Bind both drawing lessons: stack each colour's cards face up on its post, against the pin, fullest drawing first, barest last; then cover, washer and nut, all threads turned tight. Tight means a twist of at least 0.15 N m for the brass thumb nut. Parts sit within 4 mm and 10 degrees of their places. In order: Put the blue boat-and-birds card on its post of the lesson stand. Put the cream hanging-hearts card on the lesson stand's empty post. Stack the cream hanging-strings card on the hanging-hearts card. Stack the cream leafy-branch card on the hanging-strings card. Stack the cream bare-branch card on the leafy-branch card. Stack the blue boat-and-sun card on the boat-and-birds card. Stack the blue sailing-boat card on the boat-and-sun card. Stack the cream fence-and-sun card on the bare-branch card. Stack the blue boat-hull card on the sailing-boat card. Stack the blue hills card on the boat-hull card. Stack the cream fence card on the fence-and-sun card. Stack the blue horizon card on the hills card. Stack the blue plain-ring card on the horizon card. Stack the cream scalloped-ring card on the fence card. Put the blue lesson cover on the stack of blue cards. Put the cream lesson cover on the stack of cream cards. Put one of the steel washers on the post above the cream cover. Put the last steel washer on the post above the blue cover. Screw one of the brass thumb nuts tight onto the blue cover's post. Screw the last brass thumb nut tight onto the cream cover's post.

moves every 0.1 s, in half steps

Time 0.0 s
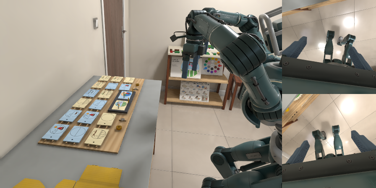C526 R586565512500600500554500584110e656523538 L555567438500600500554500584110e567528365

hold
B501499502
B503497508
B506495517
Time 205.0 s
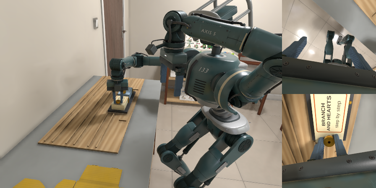C526 R471625476500600500600500501027e495583545 L528567398500600500472500596110e591527359

R498500494498612501500
R498500494498612501500
R495500493498612501500
R495500493498612501500
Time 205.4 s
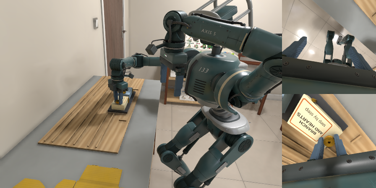C526 R471626476500600501568500426027e495584545 L528566398500600500472500596110e591527359

R493500494498612501500
R494500496498612501500
R494498496498612501500
R494498496498612501500
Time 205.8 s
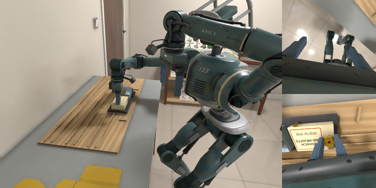C526 R471626475501600500491500400027e495585544 L528567398500600500472500596110e591527359

R495498498498612501500
R495498498498612501500
R495498498500614500500
R496498500500612500500e499498498
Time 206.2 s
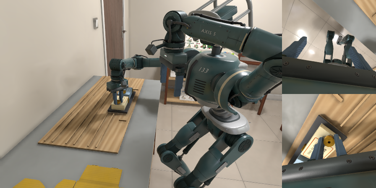C526 R471626475501600500420500440027e495587544 L528567398500600500472500596110e591527359

R496498500500612500500
R496498501500606500500
R496498501500566500500
R498498501500524500500
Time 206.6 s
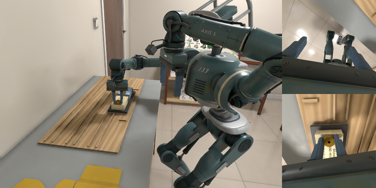C526 R471626475500600500400500496027e495587544 L528567398500600500472500596110e591527359

hold
hold
R498498501500488500510
R498498501500472500508
